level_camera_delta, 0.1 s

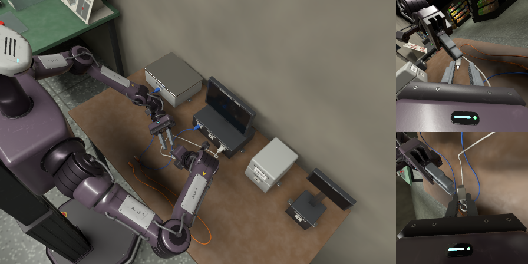R -15 1144 601, -45 72 53, 64 68 -37, 17. L -41 1148 649, 35 18 -92, -78 60 -18, 30. Base. Camera 2069, 6 85 53, 100 -8 0

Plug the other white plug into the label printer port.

R538508484499507487483 L499499503 B500500500
